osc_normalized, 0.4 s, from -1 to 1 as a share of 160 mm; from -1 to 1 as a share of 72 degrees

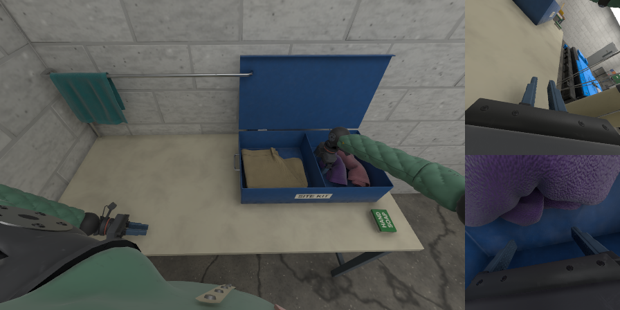R 889 -169 38, -7 15 -99, -93 -37 1, 110. L 287 472 50, 34 -88 -33, -75 -47 47, 22. Base. Head 20 49. Camera 136 32 859, 61 22 -76, 34 -94 0

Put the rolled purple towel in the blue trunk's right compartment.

[0.001, 0.004, -0.076, 0.000, 0.000, 0.000, -1.00, 0.000, 0.000, 0.000, 0.000, 0.000, 0.000, 0.60, 0.000, 0.000, 0.000, 0.000, 0.000]
